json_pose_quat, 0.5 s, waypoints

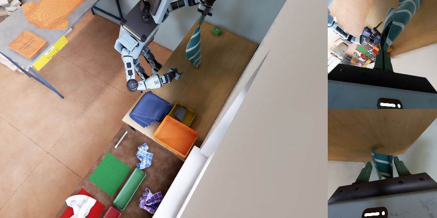R 480 -91 135, 8 83 -54, -99 10 0, 61. L 520 134 543, -5 -56 -83, 87 38 -31, 2. Base. Camera 960 -1039 1725, -23 32 -92, 85 53 -3
{"right": {"position": [0.480, -0.091, 0.135], "rotation": [0.353, -0.588, 0.653, 0.321], "gripper": 0.061}, "left": {"position": [0.520, 0.134, 0.543], "rotation": [0.129, 0.488, 0.821, -0.265], "gripper": 0.002}, "base": [0.000, 0.000, 0.000]}

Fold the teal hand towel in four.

{"left": {"position": [0.520, 0.136, 0.539], "rotation": [0.099, 0.385, 0.874, -0.281], "gripper": 0.000}}
